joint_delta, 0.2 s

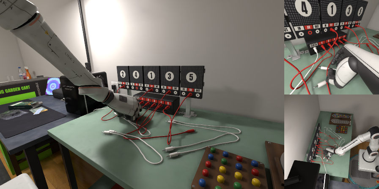R joints -17 7 131 -96 27 150, 633 95 779, 40 33 -86, 65 -76 0, 6, tips 24 46 155, 25 86 157, 9 62 106, -14 57 94, -30 56 84. Torso joints 328. Base. Camera 125 -385 1097, 77 58 -28, 59 -81 -6

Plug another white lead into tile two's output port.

R499503500489503510501t500500501i500500500m500500500r500500499l500500499 B500500500
